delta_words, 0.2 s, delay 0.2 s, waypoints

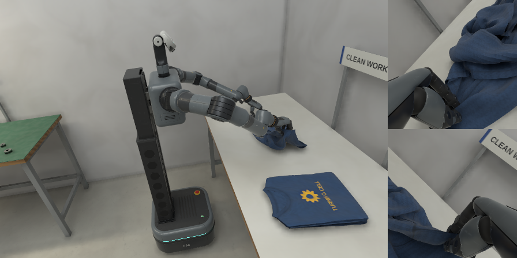R 425 719 1100, 30 94 13, 87 -33 37, 0, tips 15 35 124, 24 49 124, 6 49 125, -13 46 120. L 369 835 1511, 0 100 0, -97 0 26, 1, tips 16 -35 124, 24 -52 125, 6 -53 125, -13 -48 121. Base. Camera 1655, -5 51 86, 99 11 0

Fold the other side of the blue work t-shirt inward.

R down 1 tipaway 0t504522492i499489496m500493496r500500500 L right 2 away 1 tipaway 0 close 1t502478492i499512495m500507497r499499500 B500500500
